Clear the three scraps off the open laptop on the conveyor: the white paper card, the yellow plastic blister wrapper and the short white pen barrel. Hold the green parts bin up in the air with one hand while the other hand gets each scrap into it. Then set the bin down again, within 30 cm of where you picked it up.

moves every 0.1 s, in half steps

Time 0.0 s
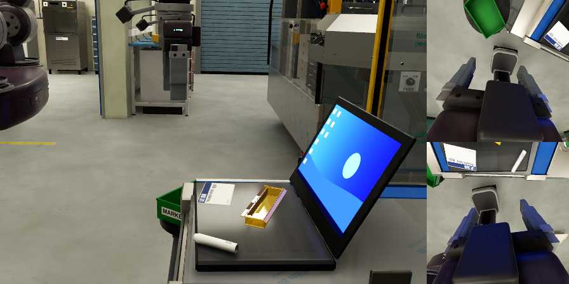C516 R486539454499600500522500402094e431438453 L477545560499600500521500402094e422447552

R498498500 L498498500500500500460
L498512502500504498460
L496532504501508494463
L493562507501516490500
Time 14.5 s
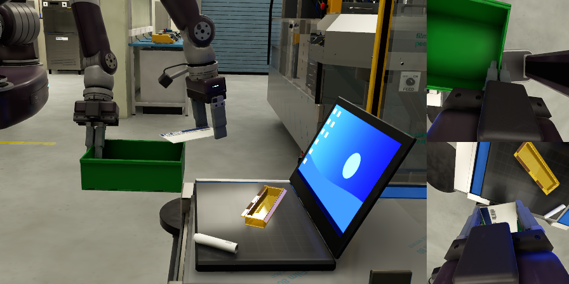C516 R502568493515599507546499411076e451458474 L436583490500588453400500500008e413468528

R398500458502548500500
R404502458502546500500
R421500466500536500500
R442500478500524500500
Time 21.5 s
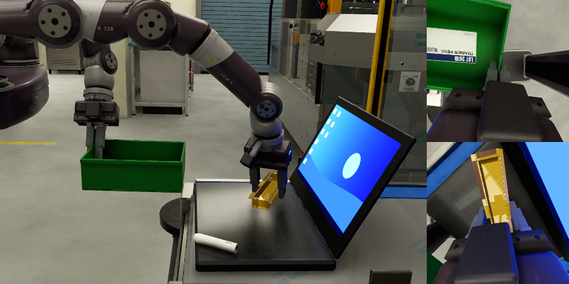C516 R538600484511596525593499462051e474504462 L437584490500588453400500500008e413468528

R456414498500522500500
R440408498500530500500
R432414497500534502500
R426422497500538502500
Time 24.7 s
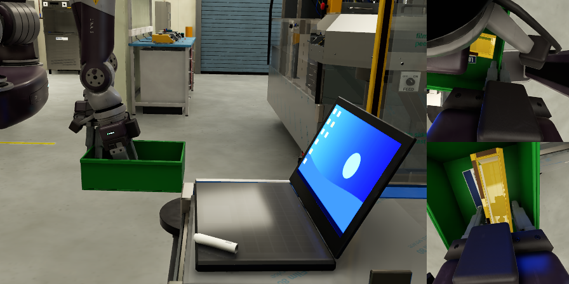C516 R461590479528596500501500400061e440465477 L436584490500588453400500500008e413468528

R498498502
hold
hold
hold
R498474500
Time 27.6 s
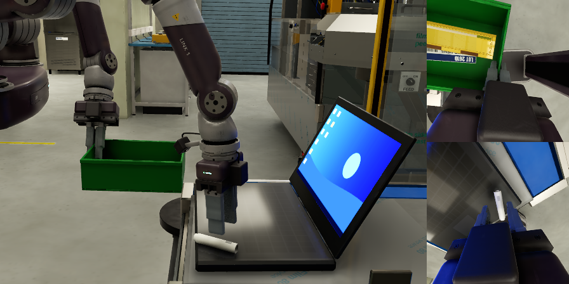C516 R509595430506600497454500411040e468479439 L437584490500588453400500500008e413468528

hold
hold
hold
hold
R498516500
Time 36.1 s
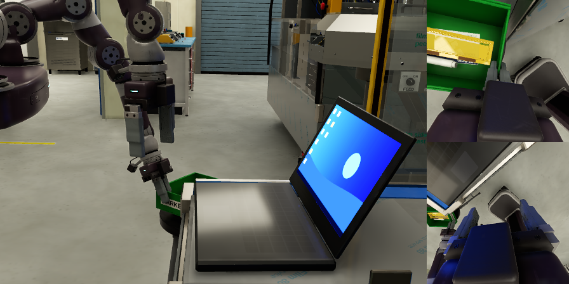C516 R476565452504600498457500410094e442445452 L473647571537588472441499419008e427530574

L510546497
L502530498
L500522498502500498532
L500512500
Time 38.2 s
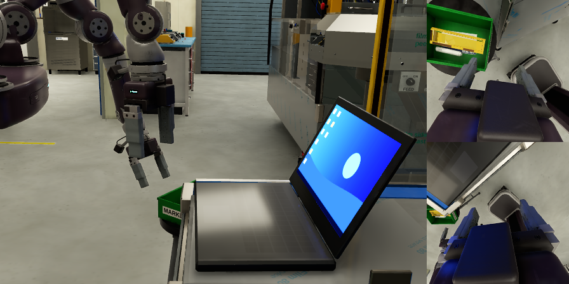C516 R476565452504600498457500410094e442445452 L461626567538588473442500419089e419509571

Re500500502 L463460486e488454501
L479478492e496476502
L490492497500500502500e500492502
R498498500 Le502500500
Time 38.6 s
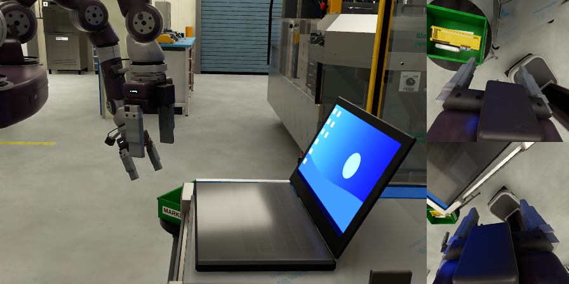C516 R476565452504600498457500410094e443445452 L457621565538588472442500419094e417503571

hold
hold
hold
hold
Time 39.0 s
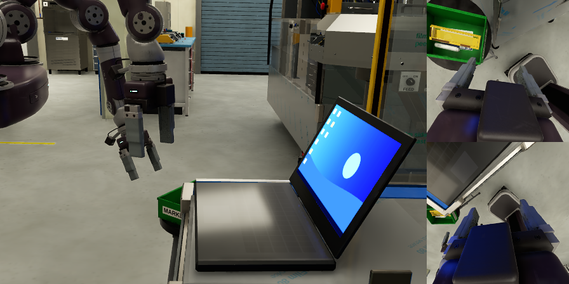C516 R476565452504600498457500410094e443445452 L456621565538588472442500419094e417503571

hold
hold
hold
hold
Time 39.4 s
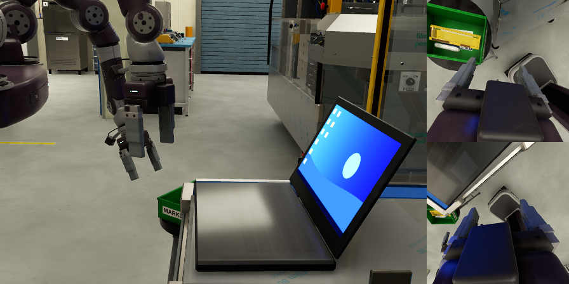C516 R476565452504600498457500410094e443445452 L456621565538588472442500419094e417503571

done
